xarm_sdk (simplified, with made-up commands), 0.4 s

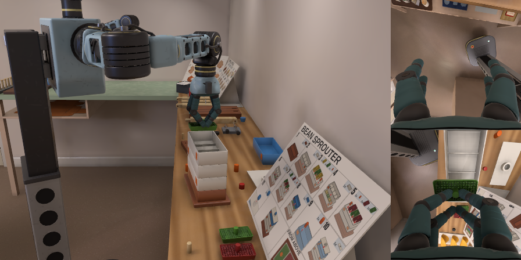R 329 -372 257, -1 -1 -100, 95 -30 0, 7, tips 19 -12 130, 19 12 131, -19 6 131, -19 -6 131. L 342 308 302, 0 0 -100, -34 -94 -1, 112, tips 19 66 131, 19 -66 131, -19 -66 131, -19 66 131. Base. Camera -144 -1157 543, 46 82 -32, 87 -49 1
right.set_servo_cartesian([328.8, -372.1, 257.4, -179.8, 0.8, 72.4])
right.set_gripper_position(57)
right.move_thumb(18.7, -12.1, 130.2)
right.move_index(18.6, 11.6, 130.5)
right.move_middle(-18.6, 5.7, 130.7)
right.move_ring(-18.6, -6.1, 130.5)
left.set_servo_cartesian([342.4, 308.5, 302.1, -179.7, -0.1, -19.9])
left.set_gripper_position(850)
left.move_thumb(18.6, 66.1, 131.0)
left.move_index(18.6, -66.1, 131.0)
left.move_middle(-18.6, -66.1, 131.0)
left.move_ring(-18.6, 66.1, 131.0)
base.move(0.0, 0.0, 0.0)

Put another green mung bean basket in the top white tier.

right.set_servo_cartesian([374.1, -293.7, 243.4, -180.2, 0.0, 71.3])
right.set_gripper_position(0)
right.move_thumb(18.7, -6.2, 127.9)
right.move_index(18.6, 2.1, 126.8)
right.move_middle(-18.6, -3.4, 126.4)
right.move_ring(-18.6, 3.0, 126.3)
left.set_servo_cartesian([342.9, 309.0, 301.9, -179.9, -0.1, -19.9])
left.move_index(18.6, -66.2, 131.0)
left.move_middle(-18.6, -66.2, 131.0)
base.move(0.1, 0.2, 0.0)
